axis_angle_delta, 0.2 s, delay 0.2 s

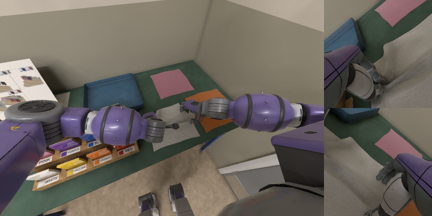R 399 -227 35, 1 0 -100, 98 22 1, 68, tips 15 5 124, 21 88 126, 4 88 125, -12 89 121. L 394 -39 16, 1 0 -100, -100 -9 -1, 0, tips 13 -40 123, 22 -51 126, 3 -51 126, -12 -47 122. Base. Head -15 55. Camera 140 -19 542, 56 -15 -82, -26 -97 0

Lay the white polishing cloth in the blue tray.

right position: 0.0 0.0 -1.5; gripper: 6.8; thumb: 0.0 0.1 0.0; index: 0.0 0.0 0.0; middle: 0.0 0.0 0.0; ring: 0.0 0.0 0.0
left position: 0.0 0.1 -0.2; rotation: 1.00 0.01 0.06 0.1; thumb: 0.6 -3.2 -1.6; index: -0.3 2.3 -1.1; middle: 0.2 1.0 -0.6; ring: 0.0 0.0 0.0
base: 0.0 0.0 0.0
head: 0.1 0.0
